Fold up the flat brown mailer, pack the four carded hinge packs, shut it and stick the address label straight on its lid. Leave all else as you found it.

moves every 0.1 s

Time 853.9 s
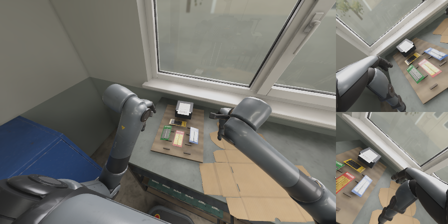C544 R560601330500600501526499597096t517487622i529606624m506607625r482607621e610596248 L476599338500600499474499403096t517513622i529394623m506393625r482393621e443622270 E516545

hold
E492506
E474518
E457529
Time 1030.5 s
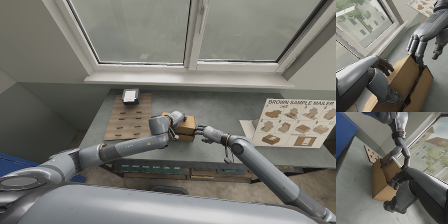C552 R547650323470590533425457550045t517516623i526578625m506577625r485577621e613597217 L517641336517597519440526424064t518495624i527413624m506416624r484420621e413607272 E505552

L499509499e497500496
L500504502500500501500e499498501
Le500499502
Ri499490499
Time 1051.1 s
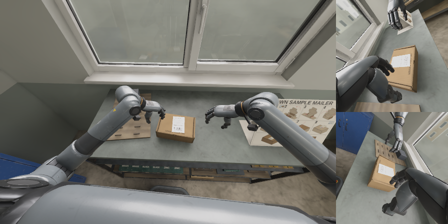C552 R562621328501600502414500550060t517508623i527585625m506585625r484585621e622584239 L480626338499600497411498455060t517492624i527416625m506415624r484415621e404604267 E505552

R500501503499500500500 L443486526502529498500e481477512
L461490516501520499500
L485495505501508500500
hold
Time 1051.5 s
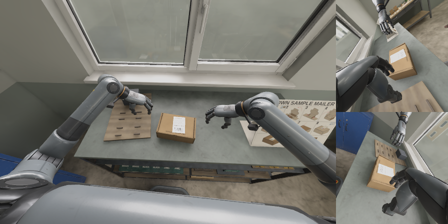C552 R562621328501600501414500550060t517508623i527585625m506585625r484585621e623584237 L464622344501600500401501484060t517492624i527416625m506415624r484415621e399597269 E505552

R501500498
hold
L499501501
L499501501
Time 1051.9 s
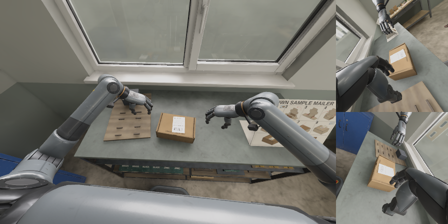C552 R562621328501600501414500550060t517508623i527585625m506585625r484585621e623584238 L464622344500600500401500483060t517492624i527416625m506415624r484415621e399597269 E505552

R500501500500500501500 L499501501
hold
L500501500
hold
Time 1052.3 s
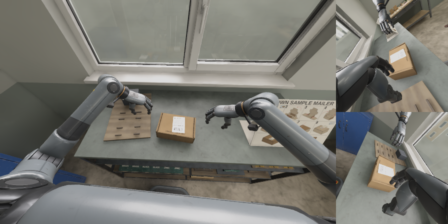C552 R562621328500600501414499550060t517508623i527585625m506585625r484585621e622584238 L464622345500600500401500483060t517492624i527416625m506415624r484415621e399597269 E505552

hold
hold
R500500500
hold
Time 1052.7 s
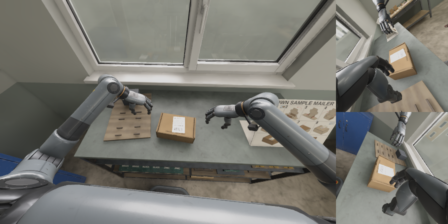C552 R562621328500600501414500550060t517508623i527585625m506585625r484585621e623584238 L464623345500600500401500483060t517492624i527416625m506415624r484415621e399597269 E505552

hold
hold
hold
hold
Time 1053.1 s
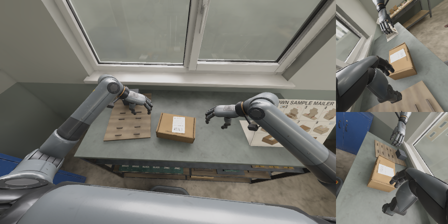C552 R562621328500600501414500550060t517508623i527585625m506585625r484585621e623584238 L464623345500600500401500483060t517492624i527416625m506415624r484415621e399597269 E505552

hold
hold
hold
hold
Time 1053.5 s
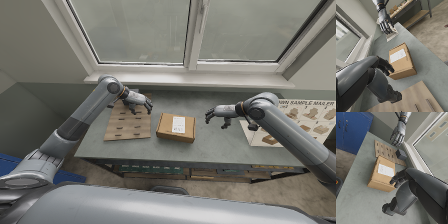C552 R562621328500600501414500550060t517508623i527585625m506585625r484585621e623584238 L464623345500600500401500483060t517492624i527416625m506415624r484415621e399597269 E505552

done
